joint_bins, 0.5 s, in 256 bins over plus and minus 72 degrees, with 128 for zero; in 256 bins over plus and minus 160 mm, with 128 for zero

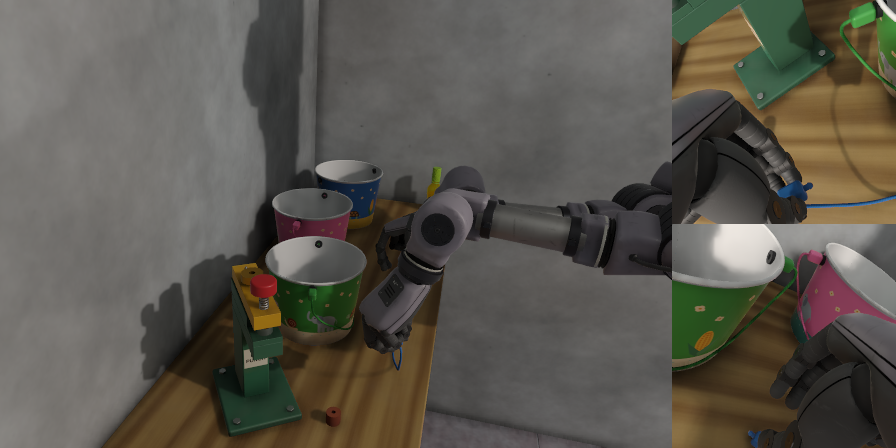R joints 35 -10 57 -26 -57 38, 685 -209 90, 7 8 -99, 90 -44 3, 26, tips 15 26 124, 22 67 126, 5 67 125, -11 40 66, -27 38 59. L joints 50 -18 40 -17 -73 43, 674 77 119, -24 -27 -93, -85 -40 34, 8, tips 15 -32 125, 21 -55 126, 5 -56 125, -12 -43 56, -28 -40 51. Torso joints 536. Base. Camera 678 787 627, 12 -90 -41, -99 -15 4

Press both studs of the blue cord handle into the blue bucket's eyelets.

130 132 113 124 134 141 70 128 128 128 128 128 128 128 128 128 128 128 128 128 128 128 128 128 128 128 128 128 0 128 128 128 128 128 128 128 128 128 128 128 128 128 128 128 128 128 128 128
